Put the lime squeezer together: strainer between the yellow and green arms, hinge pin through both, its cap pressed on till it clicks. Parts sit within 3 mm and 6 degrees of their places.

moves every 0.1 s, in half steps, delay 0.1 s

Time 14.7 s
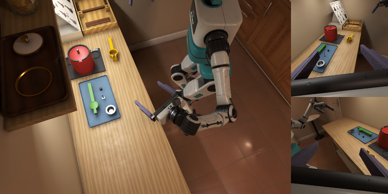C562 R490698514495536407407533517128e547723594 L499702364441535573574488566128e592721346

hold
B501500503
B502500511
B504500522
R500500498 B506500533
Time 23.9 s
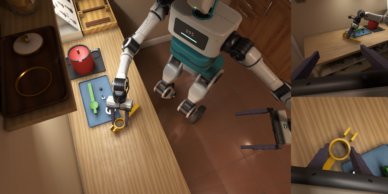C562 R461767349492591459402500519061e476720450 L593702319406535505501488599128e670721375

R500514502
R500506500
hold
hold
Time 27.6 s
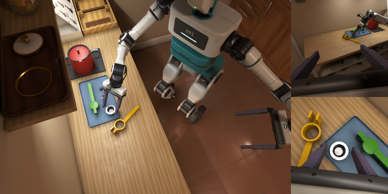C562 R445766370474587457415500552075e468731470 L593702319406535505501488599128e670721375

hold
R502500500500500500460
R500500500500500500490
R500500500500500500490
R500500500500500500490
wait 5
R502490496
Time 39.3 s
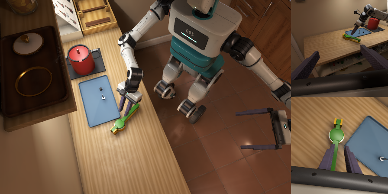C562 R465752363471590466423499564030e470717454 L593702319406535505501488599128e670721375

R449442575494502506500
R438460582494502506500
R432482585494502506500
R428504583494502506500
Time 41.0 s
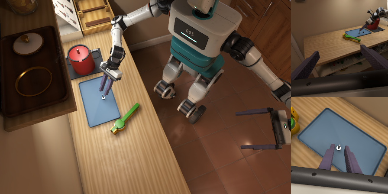C562 R434759396462582457425500566030e456722497 L593702319406535505501488599128e670721375

R487532485
R489528489498500502470
R492518493
R496508496500500500500
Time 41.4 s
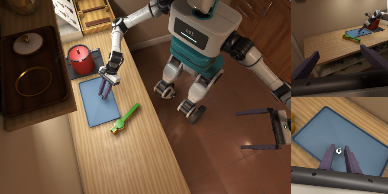C562 R432765393462582457424500566030e457724496 L593702319406535505501488599128e670721375

hold
hold
hold
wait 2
R502488498498502498500 L488504505500502500460
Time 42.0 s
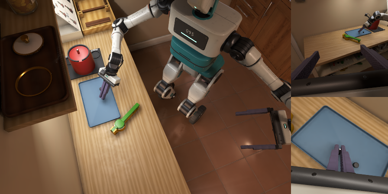C562 R431767392462582457424500566007e457725495 L593702319406535505501488599128e670721375

R504470494496504494500 L471512510500504502460
R511442485491508483500 L444522520500506502460
R522418473486514473500 L420532530498510504460
R533406458482520465500 L403538537498512504460
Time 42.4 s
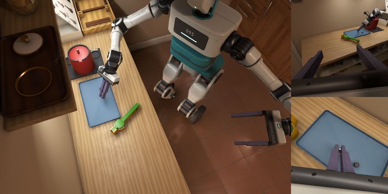C562 R432760390465582455427507568007e457723494 L587705321406534508504488599094e669723376

R540406447479522460500 L397540539500512504460
R542416443480522465500 L395540539500512506479
R538432447484518471500 L393540539498512506500
R527456462489510481500 L393542539498512506500
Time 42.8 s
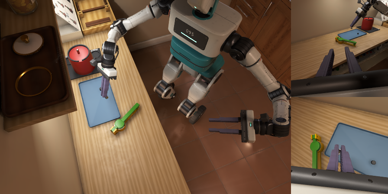C562 R440742381479583448442532575007e456718482 L567712328407532516513489599034e666725374

R516476479495504492500 L393540541500512506500
R507490490496502498500 L393540541500512504500
L395540539498512504500
L395540539498512506500
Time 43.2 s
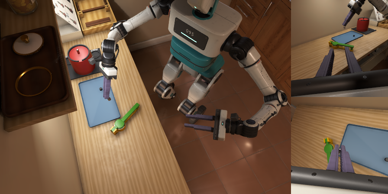C562 R445733374486582444452544576007e457717476 L543721337407528525523491597034e658726366

L393540539498512506500
L391538538498512504500
R500500500 L391538540498512504500
L393538541500512504500
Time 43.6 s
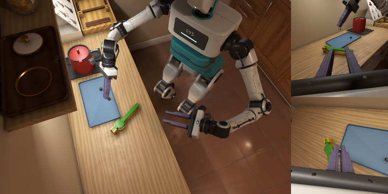C562 R445733374485581444452544576007e457717477 L517731347410525535534493594034e640734360

L393538541500512504500
L391536540498512504500
L391536540498512504500
L391534540498512504500
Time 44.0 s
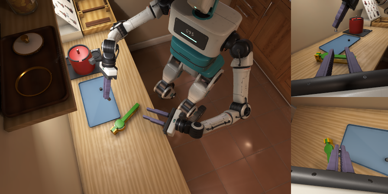C562 R445733374485581444452544576007e457717477 L493739356413522544544495590034e617741360

L391532540498512504500
L391530542498512504500
L395526543498510504500
L405516537498508504500
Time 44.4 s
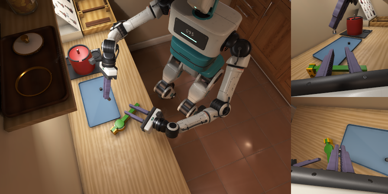C562 R445733374485581444452544576007e457717477 L469746365417520553553498585034e592741364

L420508530498508502500
L446500522
L471494514
L488496505500500500500
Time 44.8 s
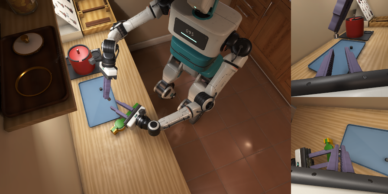C562 R445733374485581444452544576007e457717477 L452747372420519557558500581034e572733369

hold
hold
hold
L498496500
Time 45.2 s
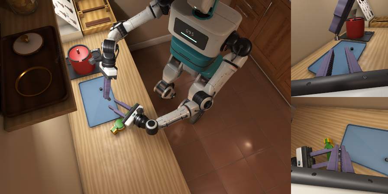C562 R445733374485581443452544576007e457717477 L451747372420519558559500581034e571732369

L494490502
L492482505
L489476509498500498500
L487474509
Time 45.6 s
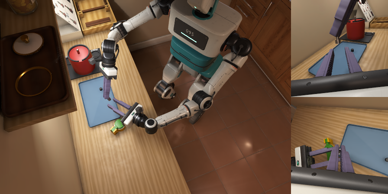C562 R445733374485581444452544576007e457717477 L449744373420519557559500581034e570732369

L489478507500500500466
L494488504
L498494502
hold
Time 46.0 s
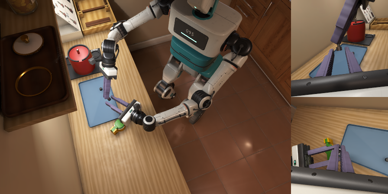C562 R445733374485581444452544576007e457717477 L447740374420520557559500581034e569730369

L500500500
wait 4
R500500500500500500521
hold
hold
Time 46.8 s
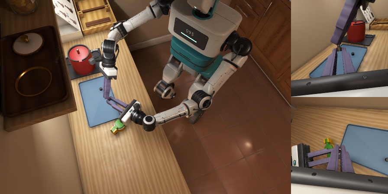C562 R445733374485581444452544576007e457717477 L447740375420519557559500581016e569730369

hold
L500498500
hold
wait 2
R502492506
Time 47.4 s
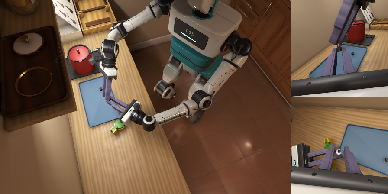C562 R445733374485581444452544576028e457717477 L447740375420520557559500581016e569730369

R503482512
R504472524
R503468536500496504500
R492482554497490516500
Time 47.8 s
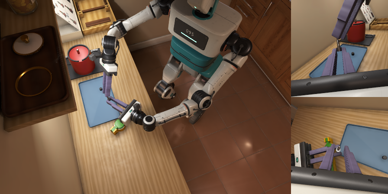C562 R446729378485581443452544576028e456716478 L447740374420519557559500581016e569730369

R483506569494486526500
R472534578494482532500
R466552578491478537500
R465566574491476541500
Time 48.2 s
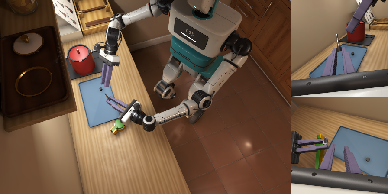C562 R441732393475574437435535567028e454719497 L447740375420519557559500581016e569730369

R463574570491476543500
R464578562491476541500
R464578554491476539500
R469572540493480536500
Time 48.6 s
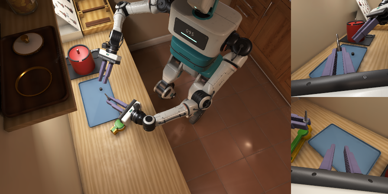C562 R433749408466560427416515551028e460720528 L447740375420519557559500581016e569730369

R476564524494484528500
R487546511497490516500
R492528503499496508500
R496512500
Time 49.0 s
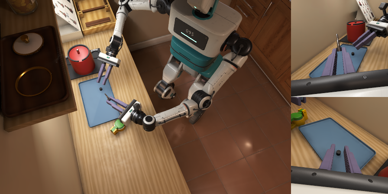C562 R428761413464551422409501542028e465718539 L447740375420520557559500581016e569730369

R500504500500500500500
hold
hold
R498504496
R497510492
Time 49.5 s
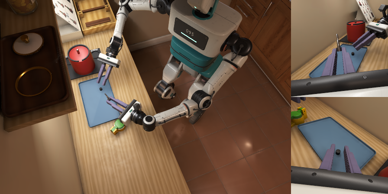C562 R428762413464550421409500542028e466719539 L447740375420519557559500581016e569730369

R495520486
R493528481498500500500
R493528481
R495524486500500500472
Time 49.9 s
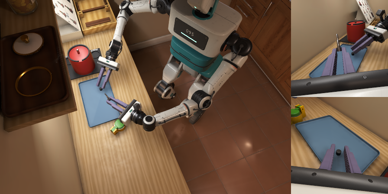C562 R426767409464550421409500541028e466723536 L447740375420520557558500581016e569730369

R497514492
R498508498
hold
R500502500
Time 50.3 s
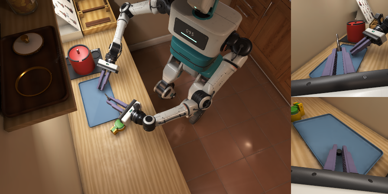C562 R426769408464550421409500541016e467726534 L447740375420519557559500581016e569730369

hold
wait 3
R500492496500502498500 L505504486492498495500
R501478492498504494500 L514510469483496489500
R502462478497510482500 L526518446469494480500
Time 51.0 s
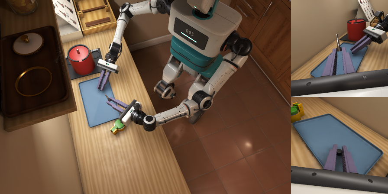C562 R426768407464550421409502543016e467726533 L448741372420524556558502582016e569729368

R504458466498518468500 L533524428458494475500
R509464455497524458500 L538528416454492471500e523452452
R512474449495526454500 L540530415452492469500e519448457
R512482443495528454500 L540532413450492468500e512450467
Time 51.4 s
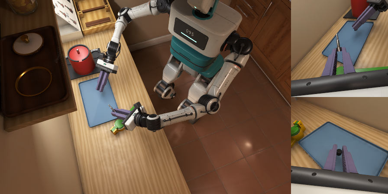C562 R427760399467558425420525555016e464728525 L456746356426554539555516582016e574722359

R512488441495528454500 L538536412452492469500
R512494439495528454500 L538540412452490469500
R514496437495528454500 L536544416452490471500
R514498437495528454500 L529550428458492473500
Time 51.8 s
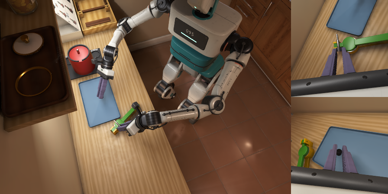C562 R430758386474566430448552568016e463734506 L464754337440580509556533576016e576713353

R514502439495526454500 L520556443466494478500
R514504439495526454500 L508546469479496486500
R516506437495528454500 L499530488
R516508437493528453500 L498516498498500500500
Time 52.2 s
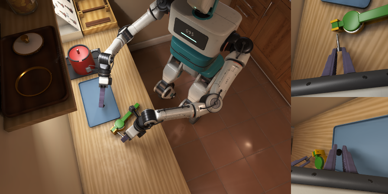C562 R434759372486572432484567573016e465735487 L468765327452587489558541571016e573711355

R516510437493528453500
R516510439495528454500
R518514439495528454500
R518520443495526458500
